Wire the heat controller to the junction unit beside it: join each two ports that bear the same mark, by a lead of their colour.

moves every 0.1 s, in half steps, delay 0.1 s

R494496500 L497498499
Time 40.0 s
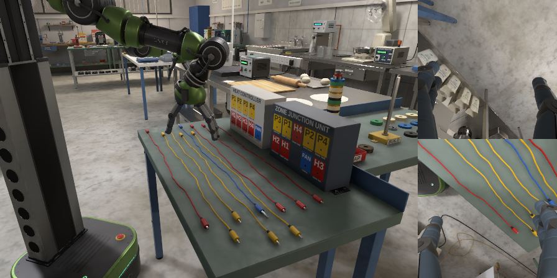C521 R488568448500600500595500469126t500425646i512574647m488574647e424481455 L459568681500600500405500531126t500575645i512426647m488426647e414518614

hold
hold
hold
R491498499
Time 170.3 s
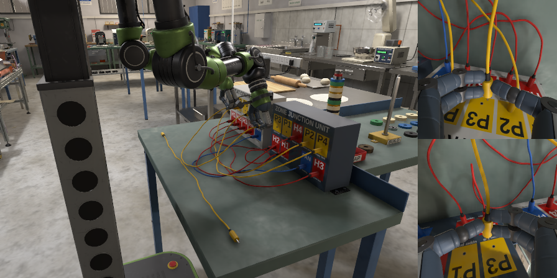C521 R547581490509597521463484592006t500488628i512511630m488511631e483517424 L524579547520598494462513592006t500512628i512489630m488489631e435519514

R509502507497482497500 L513514500499518498500
R505500502
hold
R499500498
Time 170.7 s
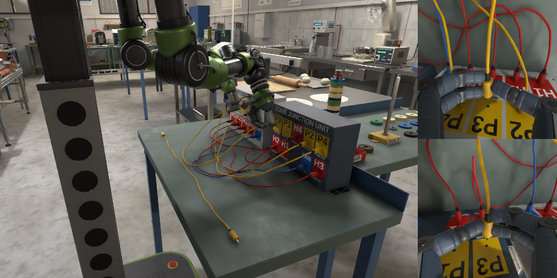C521 R549582492509598520454486588006t500488628i512511630m488511631e485517426 L527582547520598492472514595007t500513628i512489630m488489631e436518515

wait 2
R504504501t500509494i500493496m500491495 L504504501500502500500t500491494i500508495m500508495
R510508503502498499500t500514491i500489494m500487493 L510508505t500486491i500512493m500512493
R517512505t500514491 L517512507499502498500
R519512506501496497500 L520512508501502497500m500513492
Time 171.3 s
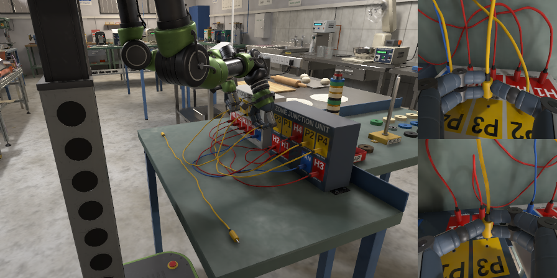C521 R549582492509598520454486588005t500489627i512511629m488511630e485517427 L527582547520598492472514595005t500512627i512489630m488489631e437518515

R522508507i500489494m500487492 L522508507
R520504508 L520504508
R517502507 L517502507500502500500
R517500507 L515500507
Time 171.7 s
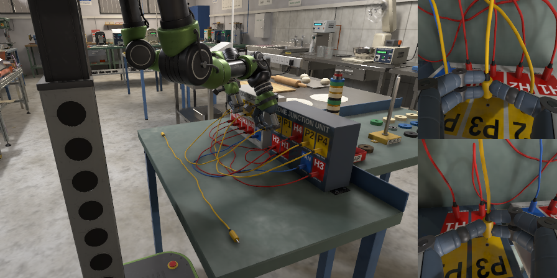C521 R553584493509597521452486587004t500490626i512511630m488511631e487516429 L531584548521597492473514595005t500511627i512489630m488489631e440518515

R517498507 L515498505
R517498507 L515498505
R515498505 L517498505
R515498505 L517498507
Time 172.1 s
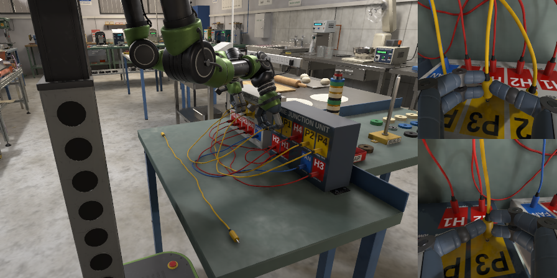C521 R556584494509597521452486587004t500490626i512511630m488511631e489515431 L534584550521597491474514596005t500511627i512489630m488489631e443518516

R517498507t500513492i500487493m500486492 L519498506t500487491i500513492m500514492
R522498507t500515490i500486492m500484490 L522498507t500485489i500515491m500516490
R525498510t500516488i500484490m500482489 L522500509t500483488i500516490m500517489
R525500510t500517487i500483489m500481488 L525498510t500483487i500517489m500518488
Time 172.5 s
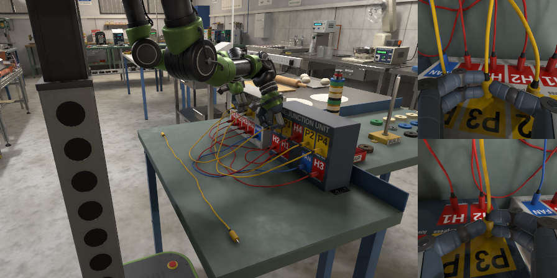C521 R557584495509597521452486587004t500490626i512511630m488511631e491515432 L535584550521597491474514596004t500510626i512489630m488489631e446518517

R527498511 L527498511t500483488
R531498514 L532498512
R531498514502500499500
R522498509
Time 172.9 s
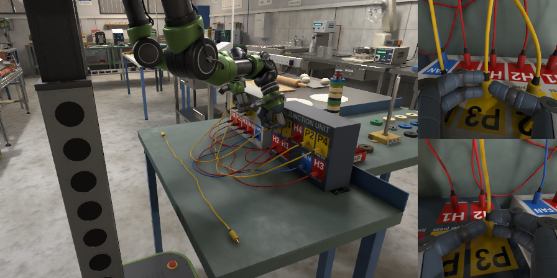C521 R559584495509597520452486587004t500491625i512511630m488512631e492514434 L537584551521597491474514596004t500510625i512489630m488489631e448517518

R515498505 L515498505
R505498502 L507496502
R500498500 L500498500
R495498498 L497498497
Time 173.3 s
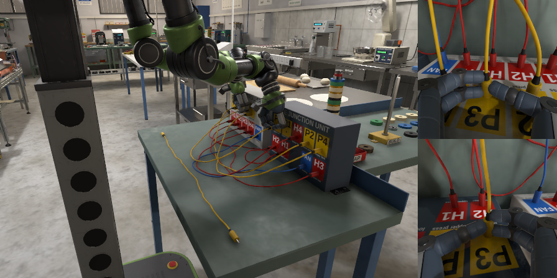C521 R559584495509597521452486586004t500491625i512511630m488512631e492514434 L537584551521597491474514596004t500510625i512489630m488489631e448517518

R495498498 L497498497
hold
hold
Rt500516489i500484490m500482489
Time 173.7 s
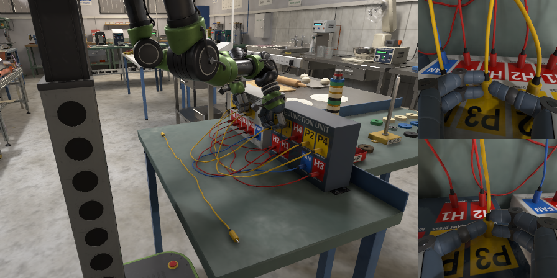C521 R559584495509597521452486587003t500491626i512511630m488511631e491515433 L537584551521597491474514596004t500510625i512489630m488489631e446517517

Rt500513492i500487492m500485491
Rt500511493i500488493m500486492 Lt500484489i500516490m500517489
Lt500488492i500513492m500514491
Lt500489494i500512494m500513493
Rt500507496i500493495m500491494 Lt500494497i500507496m500508495
Rt500497501i500502499m500501498 Lt500503501i500498498m500499498
R497500499t500490503i500508500m500508499 Lt500510504i500492500m500492500
Rt500489503i500509500m500509499 Lt500511504i500491500m500491500
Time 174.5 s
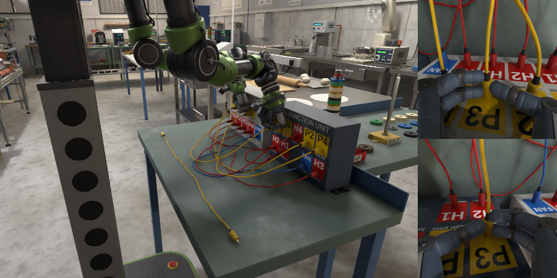C521 R559584495509597521452486587007t500489626i512513630m488512631e491515432 L537584551521597491474514596007t500512626i512487630m488488630e446518517

Rt500489503 Lt500510503
Rt500496501 Lt500504501
Ri500501501m500501501 Li500499500m500499500
Rt500501500 Lt500499500
R499498498
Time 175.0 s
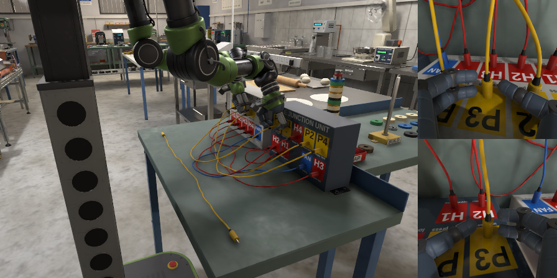C521 R559584495509597521452486587025t500479629i512520631m488520631e491515432 L537584551521597491474514596025t500521630i512480630m488480631e446518517

Ri500499500 L500498500
hold
L497498499
R488490491500502500500 L487490494500498500500
R477482485500506500500 L473482491500494500500
R465474472503516501500 L460476489501484502500
R458474460503526503500 L447474487503472501500
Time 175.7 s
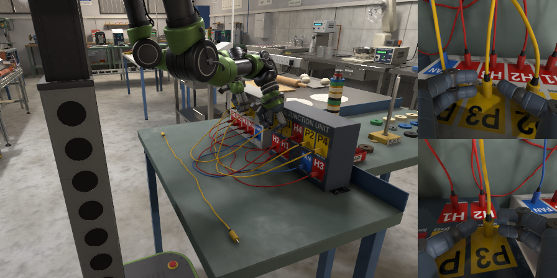C521 R558583495509597521453486587024t500479629i512520631m488520631e490515431 L536583550521597492473514595025t500521630i512480630m488480631e445518517

R453478445506536504500 L436476489503462503500
R450482431506542506500 L426482488501456504500
R448490415506546506500 L417490494501454504500
R446496404506546504500 L409496496501452504500
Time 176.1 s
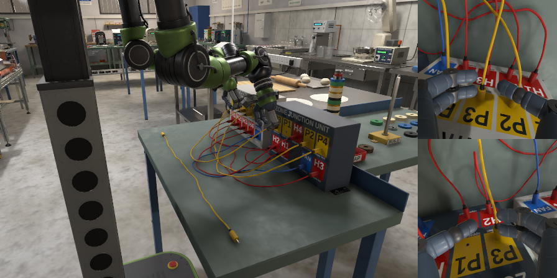C521 R550580487512597522469483593024t500479629i512520631m488520631e484517424 L526580549521598497456512589025t500521630i512480630m488480631e438518515

R447504394505546502500 L404504500502452506500
R446510386505546502500 L401508502502452506500
R448516379503548501500 L400516504502454506500
R448520374501548502500 L398520507502454506500
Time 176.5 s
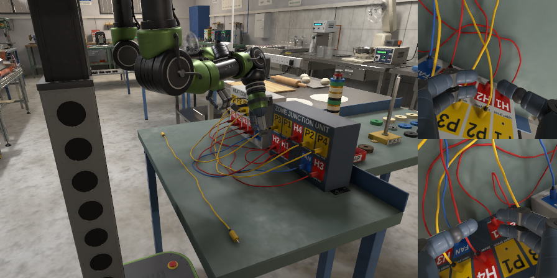C521 R542580471515596522495479598024t500479629i512520631m488520631e474519412 L511580549519598503433511574025t500521630i512480630m488480631e429518513

R450526373499546503500 L398526507502454506500
R453528375498546501500 L399528509501454504500
R455532374496546501500 L400532511501454504500
R455536374496546501500 L402536512503454503500
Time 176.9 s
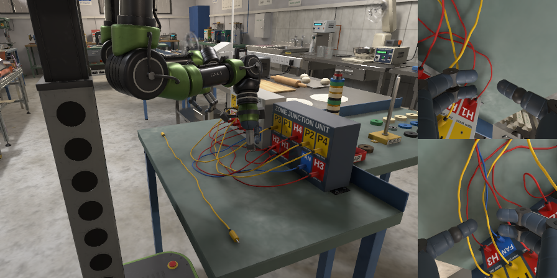C521 R534584450519597518521478595024t500479629i512520631m488520631e462517401 L494584550515599508416508554025t500521630i512480630m488480631e419518509

R457538375494546502500 L403538514504454505500
R458542377492546503500 L405542513502454506500
R459542381491546503500 L407542512502456506500
R461544385489546504500 L411544513501456504500
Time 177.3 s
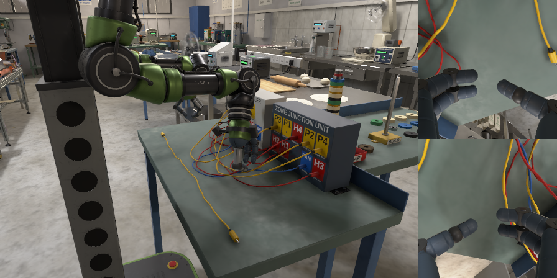C521 R527590429522597510545481587024t500479629i512520631m488520631e450514397 L478590553510599513405506530025t500521630i512480630m488480631e413516505

R463544392489546506500 L416544513503456503500
R464544400489548506500 L422544513503454503500
R467542410490548508500 L428542511502456506500
R469542420488546509500 L433542509502456506500
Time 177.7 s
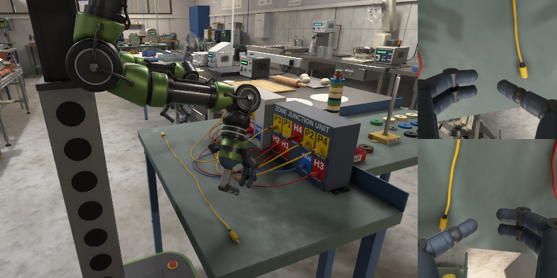C521 R521597411520598499567487573024t500479629i512520631m488520631e443513403 L464597555505599516400504505025t500521630i512480630m488480631e411515499

R475538430488544509500 L441540508502458506500
R477536442488542509500 L451536507501460504500
R480530456491538510500 L462530505501464504500
R484526467493532509500 L470524505501470502500
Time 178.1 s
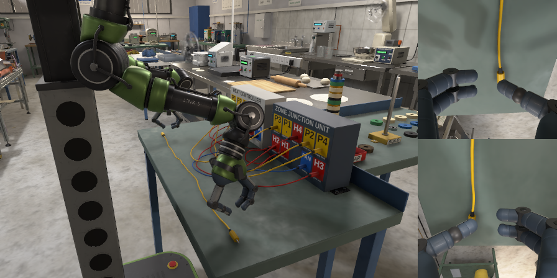C521 R516604398514598489584494554024t500479629i512520631m488520631e444514410 L454604557498599517402501481025t500521630i512480630m488480631e414515497

R488518479494524506500 L480518503501478502500
R493512488495516504500 L485512501501484502500
R495506493499510503500
hold
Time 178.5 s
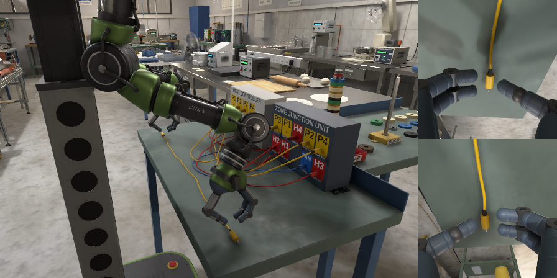C521 R514607394508598484592499540024t500479629i512520631m488520631e448515412 L450607557494598517406500467025t500521630i512480630m488480631e417516496

hold
hold
R501502496 L499502503501500497500
R502504493 L496504506502500495500
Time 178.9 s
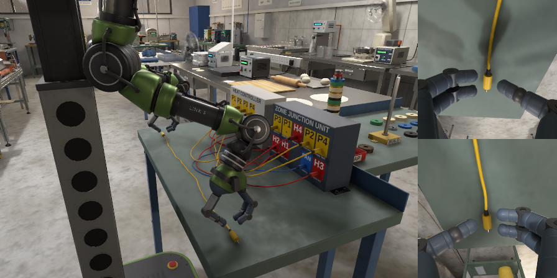C521 R514608393507598484592500538024t500479629i512520631m488520631e449515412 L449608557494598517406500465025t500521630i512480630m488480631e417516497

R502508489 L495510510504500492500
R504514488 L495516510504500492500
R504520488 L495524510
R504526488 L495530510503500497500
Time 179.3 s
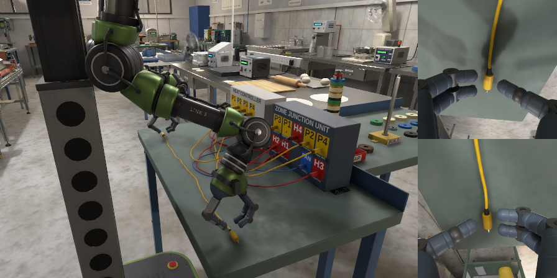C521 R514609392507598484592500538024t500479629i512520631m488520631e450515413 L449610559497598518406504465025t500521630i512480630m488480631e417516495

R501528491 L497530510501500497500
R502526493 L496528506
R501518497 L497518503
hold
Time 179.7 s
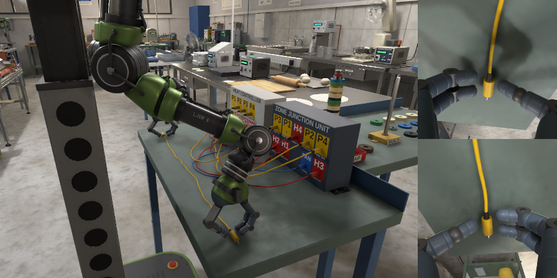C521 R515614390507598484592500538024t500479629i512520631m488520631e452516413 L448614560498598519406505465024t500521629i512480630m488480631e419516497

hold
R498502501
Ri500501501 Lt500502502
Li500501500
Rt500505501i500496501m500495500 Lt500497502i500505501m500505500
Li500505500
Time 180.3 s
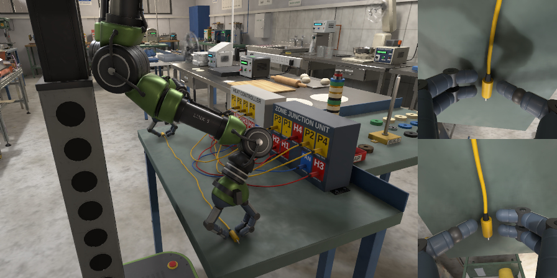C521 R515614390507598484592500538024t500479629i512519630m488520631e453516413 L448614560498598519406505465023t500520628i512480630m488480631e419516497

Rt500505500i500495500m500495499 Lt500497501i500505500m500505500
Rt500505500i500495500m500495500 Lt500496501i500505500m500505500
Rt500505500i500495500m500495500 Li500505500m500505500
Rt500505500i500496500m500495500 Lt500497501i500504500m500505500
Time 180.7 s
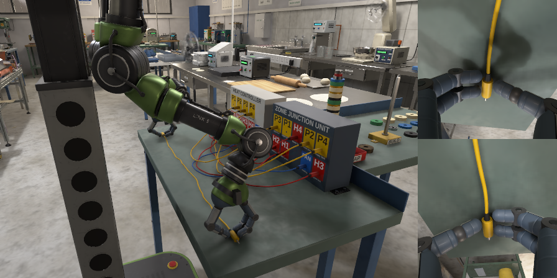C521 R514614390507598484592500538012t500485629i512514630m488515631e453516413 L448615560498598519406505465013t500515628i512486630m488486631e419516497

Rt500499501i500496501m500500499 Lt500502502i500504501m500500499
Rt500502499i500499500m500498499 Lt500499500i500501500m500502499
Rt500506496i500497498m500495497 Lt500495497i500503498m500505497
Rt500510494i500495497m500492496 Lt500491495i500505497m500507496
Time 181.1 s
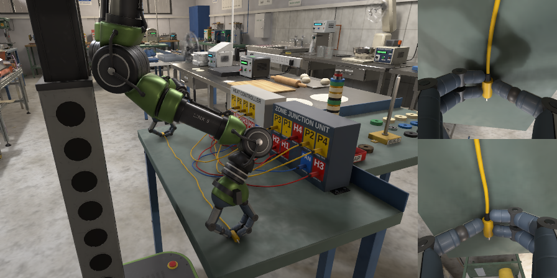C521 R515614390507598484592500538008t500487629i512511631m488513631e453516413 L448614560499598519406505465009t500514629i512489630m488487631e419516497

Ri500494497m500492496 Li500506497m500507496
Rm500492496
hold
Ri500493497 Lm500507497
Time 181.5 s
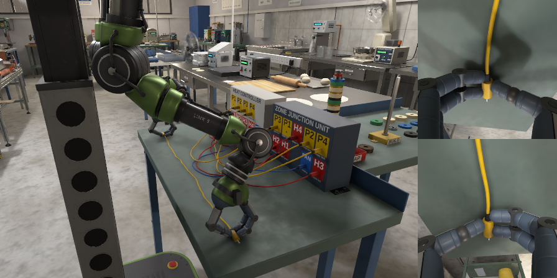C521 R515615390507598484592500538006t500489628i512511630m488512630e453516413 L448615560499598519406506465006t500512627i512489629m488489630e420516497

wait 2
R500490500 L500494500
R500480500499498498500 L500482500
R508460505501490497500 L505468502500508500500
R517444511502482495500 L510454505500518500500t500495498i500504498m500505497
R528426524506470494500 L521440505499528498500
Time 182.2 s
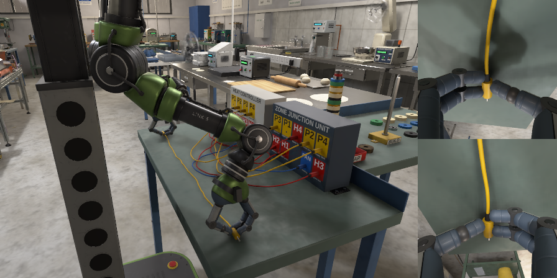C521 R515612390508598484592499539006t500489628i512511630m488512630e451516413 L448613560499598519406505466006t500512627i512489630m488489630e419516496

R536414534507462491500 L531430508499536498500
R541408549509456490500 L542426510499542498500
R541410562509454490500 L548430510499544498500
R542416574509454490500 L557436511499544498500
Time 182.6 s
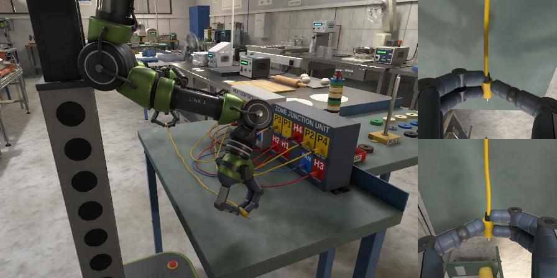C521 R520599395514598489583494556006t500489628i512511630m488512630e446514411 L453602562503598518402506484007t500512628i512489630m488489630e415515494

R541424583510454492500 L562440512499544498500
R542432593511454494500 L569444514499544496500
R542438600511452494500 L572448512499546496500
R540446607511452494500 L577454513497546497500
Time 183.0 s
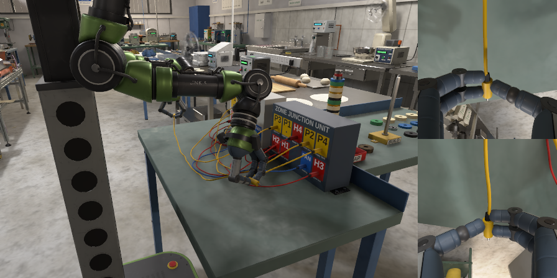C521 R527586409520598499565487575006t500489628i512511630m488512630e444514405 L463592564508598516401507509007t500512628i512489630m488489630e414515497

R541452613511452496500 L581460511497546499500
R538460618509452497500 L584464514499546498500
R540466622508452497500 L586468514499546498500
R538474622506452498500 L586474514499548496500
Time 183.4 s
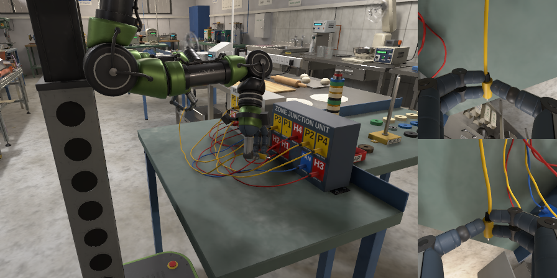C521 R535577427522597510542481589006t500489628i512511630m488512630e452515401 L476585565513598512406508534007t500512628i512489630m488489630e417516502

R538480622504452501500 L586478514499548496500
R537488621503452501500 L583482513499548496500
R536494617502452499500 L584486514499548496500
R534500611500452500500 L582490515499548496500
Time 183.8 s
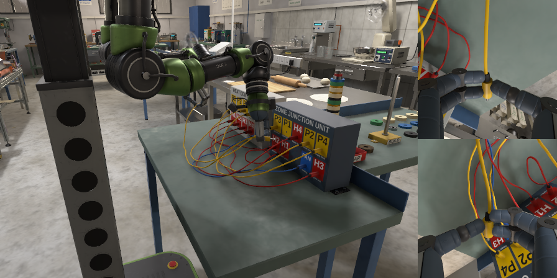C521 R541574447518597517516479596006t500489628i512511630m488512630e464518404 L490581568517598507419510558007t500512628i512489630m488489630e422518507

R533506605499452498500 L579494514499548496500
R533512597497452499500 L572496512499548496500
R531516587497454497500 L566498512499548496500
R530522572495456498500 L557502511499546496500
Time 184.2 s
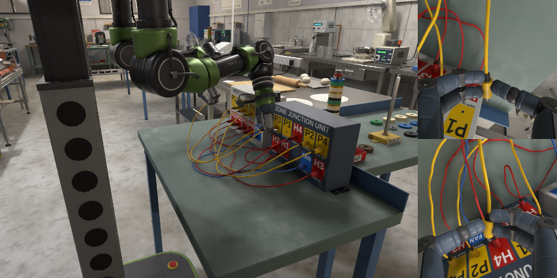C521 R547575465513597521490480598006t500489628i512511630m488512630e474519412 L504580570520598501438512578007t500512628i512489630m488489630e430519512

R527524558494458496500 L551506511499544498500
R524526542494462496500 L540506511499538498500
R519524529496466495500 L531506508499534498500
R514520516499474496500 L519504506499526498500
